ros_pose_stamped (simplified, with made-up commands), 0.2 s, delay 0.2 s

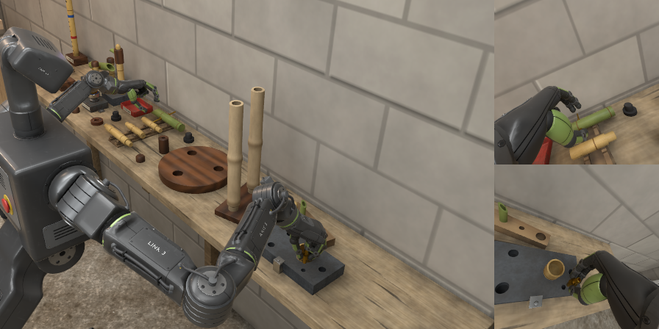R 485 -434 90, 1 0 -100, 88 -48 1, 9, tips 15 35 124, 24 60 125, 6 58 125, -10 43 55, -22 42 51. L 606 479 114, 46 -30 -84, -88 -1 -47, 42, tips 16 -18 124, 23 -75 126, 6 -75 125, -10 -40 66, -21 -39 59. Base. Camera -299 -1071 971, 57 63 -53, 76 -65 4
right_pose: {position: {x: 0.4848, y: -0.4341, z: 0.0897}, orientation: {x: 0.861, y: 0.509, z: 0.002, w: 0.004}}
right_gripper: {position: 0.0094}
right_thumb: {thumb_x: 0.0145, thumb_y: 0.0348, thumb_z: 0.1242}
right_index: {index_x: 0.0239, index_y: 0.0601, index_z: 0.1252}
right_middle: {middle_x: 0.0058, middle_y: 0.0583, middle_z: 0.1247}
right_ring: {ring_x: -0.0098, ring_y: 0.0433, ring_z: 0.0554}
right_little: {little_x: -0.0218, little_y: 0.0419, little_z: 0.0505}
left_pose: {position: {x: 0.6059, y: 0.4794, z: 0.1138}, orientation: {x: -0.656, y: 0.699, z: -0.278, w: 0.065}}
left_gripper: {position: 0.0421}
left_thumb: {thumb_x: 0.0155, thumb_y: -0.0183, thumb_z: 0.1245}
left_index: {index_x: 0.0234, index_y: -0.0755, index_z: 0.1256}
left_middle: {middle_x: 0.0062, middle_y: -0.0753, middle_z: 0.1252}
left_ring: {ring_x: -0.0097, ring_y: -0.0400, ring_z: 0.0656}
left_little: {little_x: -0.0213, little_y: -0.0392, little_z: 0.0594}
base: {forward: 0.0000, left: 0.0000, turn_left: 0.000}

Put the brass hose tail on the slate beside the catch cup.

right_pose: {position: {x: 0.4833, y: -0.4352, z: 0.0780}, orientation: {x: 0.865, y: 0.502, z: 0.000, w: 0.001}}
right_gripper: {position: 0.0000}
right_thumb: {thumb_x: 0.0158, thumb_y: 0.0480, thumb_z: 0.1201}
right_index: {index_x: 0.0223, index_y: 0.0523, index_z: 0.1224}
right_middle: {middle_x: 0.0057, middle_y: 0.0529, middle_z: 0.1224}
right_ring: {ring_x: -0.0099, ring_y: 0.0436, ring_z: 0.0552}
right_little: {little_x: -0.0214, little_y: 0.0419, little_z: 0.0505}
left_pose: {position: {x: 0.6065, y: 0.4795, z: 0.1130}, orientation: {x: -0.656, y: 0.699, z: -0.278, w: 0.065}}
left_gripper: {position: 0.0426}
left_thumb: {thumb_x: 0.0156, thumb_y: -0.0184, thumb_z: 0.1245}
left_index: {index_x: 0.0238, index_y: -0.0762, index_z: 0.1254}
left_middle: {middle_x: 0.0062, middle_y: -0.0754, middle_z: 0.1252}
left_ring: {ring_x: -0.0097, ring_y: -0.0400, ring_z: 0.0653}
left_little: {little_x: -0.0206, little_y: -0.0389, little_z: 0.0594}
base: {forward: 0.0000, left: 0.0002, turn_left: 0.000}
